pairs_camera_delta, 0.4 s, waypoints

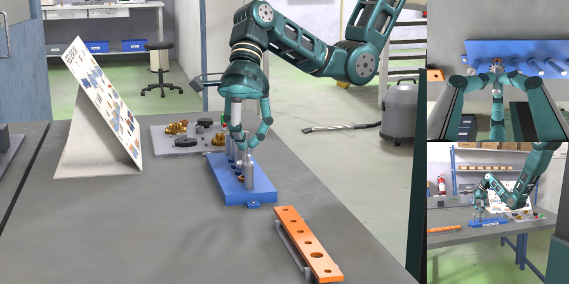R 61 0 1169, 3 96 28, 37 -27 89, 6, tips 0 -13 150, 8 5 149, -11 6 151. Camera 429, -2 -96 -28

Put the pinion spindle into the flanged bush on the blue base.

position x=-3 y=+1 z=+1 rotation rx=+0.1 ry=-0.1 rz=-1.5 grip=-6 thumb thumb_x=+0 thumb_y=+9 thumb_z=-5 index index_x=-10 index_y=-5 index_z=-6 middle middle_x=+12 middle_y=-9 middle_z=-8
